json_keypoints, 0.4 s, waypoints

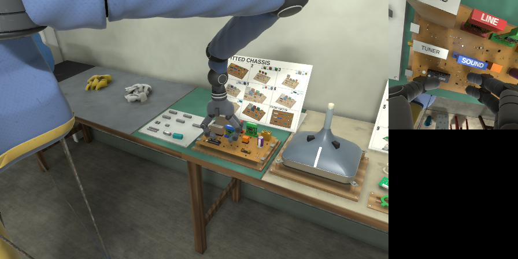R 719 -177 819, -3 -8 -100, 39 -92 7, 53, tips 0 -39 162, 15 37 164, -15 38 165. Base. Camera -98 -829 1520, 60 60 -53, 67 -74 -6
{"arm": {"points": [722.6, -167.2, 938.6, 704.8, -143.5, 816.7, 733.2, -210.9, 821.5], "thumb": [0.0, -38.5, 161.6], "index": [15.2, 36.7, 164.1], "middle": [-15.2, 38.0, 165.0]}, "base": [0.0, 0.0, 0.000]}

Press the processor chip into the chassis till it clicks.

{"arm": {"points": [724.2, -169.5, 920.4, 706.2, -145.8, 798.4, 734.7, -213.5, 803.3], "thumb": [0.0, -38.4, 161.5], "index": [15.2, 37.0, 164.2], "middle": [-15.2, 38.0, 165.5]}}
